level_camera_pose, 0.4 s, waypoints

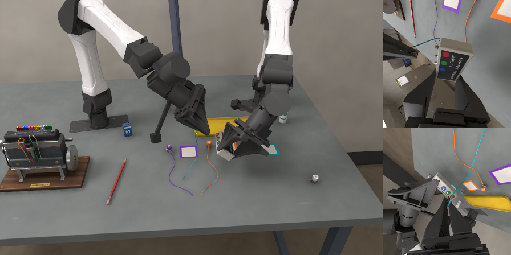R 33 522 690, 76 65 0, -55 65 53, 5. L 88 562 655, -59 72 -37, 77 63 1, 43. Camera 656, 0 59 80, 100 1 0
R508631423576565500445565553005 L522641414441572463577563501043

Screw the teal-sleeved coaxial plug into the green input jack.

R509631423576565500445565553003 L522641414441572464578563501033
